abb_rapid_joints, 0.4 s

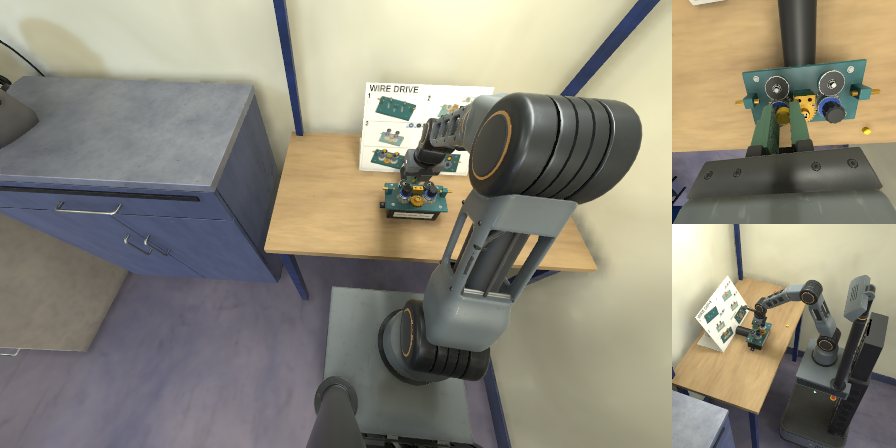R joints 4 20 113 4 34 -12, 514 -25 164, 23 2 -97, 9 -100 0, 17. Torso joints 554. Base. Head 5 60. Camera 7 172 716, 50 4 -86, 8 -100 0
MoveAbsJ [4.1,20.0,112.9,4.0,34.2,-12.3], vmax, fine, tool0;
g_MoveTo 16.6;
Set_torso [554.2];
Set_base [0.0,0.0,0.0];
Set_head [4.6,59.6];

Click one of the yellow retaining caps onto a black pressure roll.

MoveAbsJ [1.9,25.6,110.3,1.2,30.9,-3.8], vmax, fine, tool0;
g_MoveTo 9.1;
Set_base [-0.2,0.0,0.0];
